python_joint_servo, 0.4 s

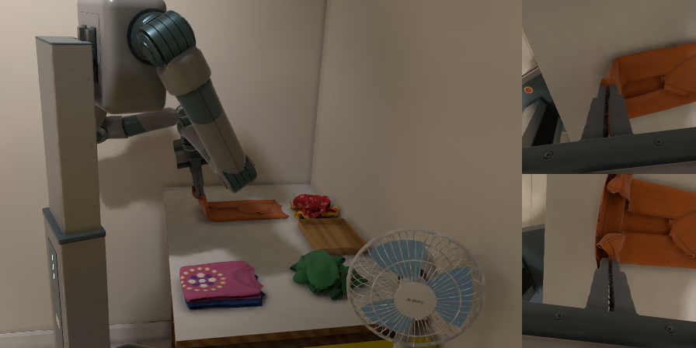R joints 31 -1 -84 103 21 -102 19, 350 145 892, 19 4 -98, 93 -34 16, 3. L joints -6 32 -11 121 40 -94 96, 400 280 893, 9 -22 -97, 93 -34 17, 4. Torso joints 938. Base. Camera -395 -1388 1539, 52 79 -32, 85 -53 5
right.servo_j([0.541, -0.013, -1.464, 1.796, 0.362, -1.784, 0.331])
right.gripper.move(0.003)
left.servo_j([-0.099, 0.562, -0.197, 2.108, 0.699, -1.648, 1.679])
left.gripper.move(0.004)
torso.move(0.938)
base.move(0.000, 0.000, 0.000)

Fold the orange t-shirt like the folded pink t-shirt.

right.servo_j([0.585, -0.008, -1.456, 1.820, 0.381, -1.818, 0.333])
right.gripper.move(0.000)
left.servo_j([-0.050, 0.552, -0.198, 2.117, 0.712, -1.677, 1.692])
left.gripper.move(0.000)
